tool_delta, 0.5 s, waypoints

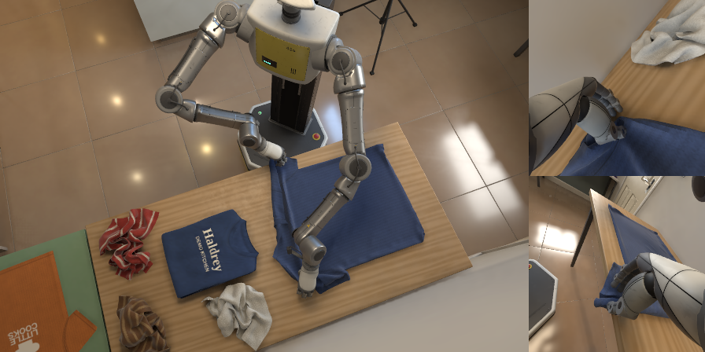R 50 1632 658, 0 100 0, 96 0 -28, 28, tips 15 29 134, 25 73 135, 6 73 135, -11 73 131. L 157 1633 109, 0 100 0, 10 0 100, 29, tips 15 -28 134, 25 -73 135, 7 -73 136, -11 -73 132. Base. Camera 2459, 0 94 33, 100 0 0

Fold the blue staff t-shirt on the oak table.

R499501463500500501501t500499500i500500500m500500500r500500500 L495500463500500500502t500500500i500500500m500500500r500499500 B500500500
